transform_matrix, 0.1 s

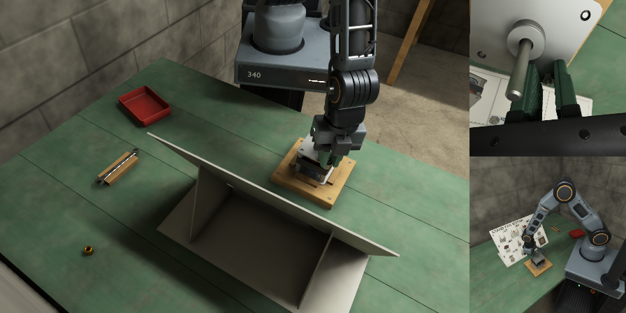R 442 150 911, 1 0 -100, -18 98 0, 16. Base. Camera 967 16 1465, -66 -10 -74, -16 99 1
matrix: -0.984 -0.178 0.007 0.442 -0.178 0.984 -0.002 0.150 -0.007 -0.003 -1.000 0.911; gripper: 0.016
base: 0.000 0.000 0.000

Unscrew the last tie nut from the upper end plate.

matrix: -0.950 0.313 0.008 0.442 0.313 0.950 0.003 0.150 -0.007 0.006 -1.000 0.911
